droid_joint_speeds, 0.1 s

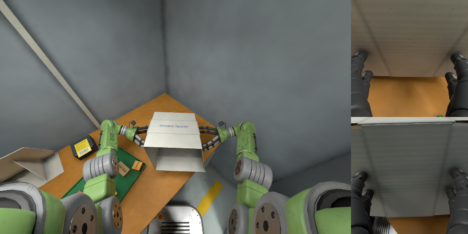R joints 26 3 67 9 126 -148 55, 497 -165 158, -4 95 -30, 97 -4 -25, 126, tips 17 -76 146, 18 75 147, -18 74 147, -18 -74 147. L joints 23 10 58 11 126 -149 54, 507 150 147, -10 -95 -31, -97 3 24, 126, tips 18 75 146, 18 -76 146, -18 -74 146, -18 74 147. Torso joints 714. Base. Head 0 48. Camera 113 -1 779, 67 0 -74, 0 -100 0

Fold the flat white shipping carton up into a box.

[-0.03, 0.28, -0.18, -0.18, 0.58, -0.28, 1.06, 0.05, 0.009, 0.012, 0.002, 0.000, -0.010, 0.010, 0.000, 0.000, 0.000, 0.000, 0.000, 0.000, 0.04, 0.25, -0.13, -0.26, 0.69, -0.39, 1.12, 0.04, 0.000, 0.000, 0.000, 0.000, 0.000, 0.000, 0.000, 0.000, 0.000, 0.000, 0.000, 0.000, 0.001, 0.000, 0.000, 0.00, 0.00, 0.00]
